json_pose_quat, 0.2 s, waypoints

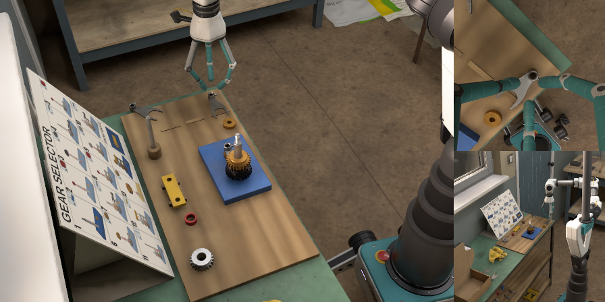R 511 -350 74, 0 0 -100, -93 -37 0, 28, tips 0 -20 200, 18 10 199, -18 10 200. Base. Camera 675 654 911, -13 -67 -73, -97 23 -4
{"arm": {"position": [0.511, -0.350, 0.074], "rotation": [0.002, -0.828, 0.560, -0.001], "gripper": 0.028, "thumb": [0.000, -0.020, 0.200], "index": [0.018, 0.010, 0.199], "middle": [-0.018, 0.010, 0.200]}, "base": [0.000, 0.000, 0.000]}

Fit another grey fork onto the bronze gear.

{"arm": {"position": [0.512, -0.358, 0.071], "rotation": [0.000, -0.828, 0.561, -0.003], "thumb": [0.000, -0.021, 0.200], "middle": [-0.018, 0.010, 0.199]}}
